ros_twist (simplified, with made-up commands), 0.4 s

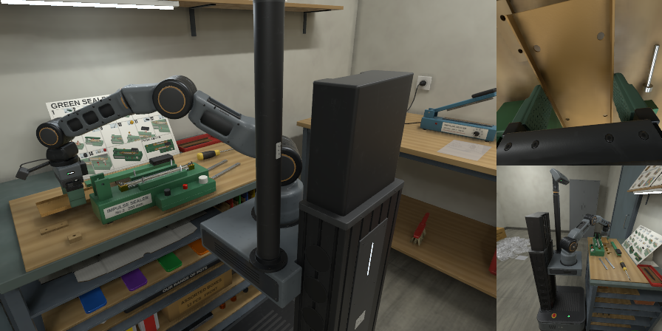R 464 429 55, 0 1 -100, 100 -3 0, 81. Base. Camera -452 576 467, 68 -62 -39, -68 -74 -2

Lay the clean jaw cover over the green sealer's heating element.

twist: {linear: {x: -0.035, y: -0.067, z: 0.233}, angular: {x: 0.00, y: 0.00, z: 0.00}}
gripper: {position: 0.070}
cmd_vel: {linear: {x: 0.000, y: 0.000}, angular: {z: 0.000}}
